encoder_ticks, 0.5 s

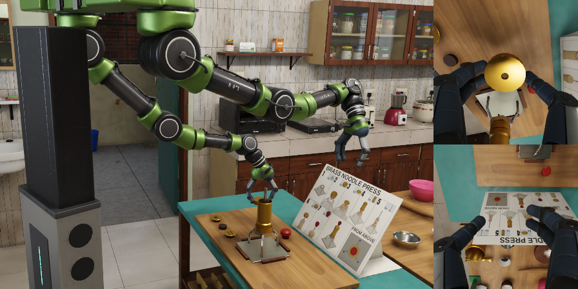R joints 8 61 39 -40 -108 -95, 725 -375 382, -11 4 -99, 28 96 1, 61, tips 0 -40 145, 12 39 146, -12 38 146. L joints -19 39 41 25 -46 140, 697 -22 139, 0 0 -100, 69 -73 0, 53, tips 0 35 145, 12 -35 147, -12 -35 147. Torso joints 789. Base. Camera -526 -1037 774, 67 70 -25, 73 -69 2
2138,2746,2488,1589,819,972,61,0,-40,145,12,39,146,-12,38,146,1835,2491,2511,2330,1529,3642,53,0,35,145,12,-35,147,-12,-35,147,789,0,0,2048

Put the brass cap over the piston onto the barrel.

2138,2745,2476,1591,828,981,62,0,-41,145,12,39,146,-12,38,146,1835,2500,2480,2339,1548,3629,38,0,24,143,12,-25,146,-12,-25,146,824,0,0,2048
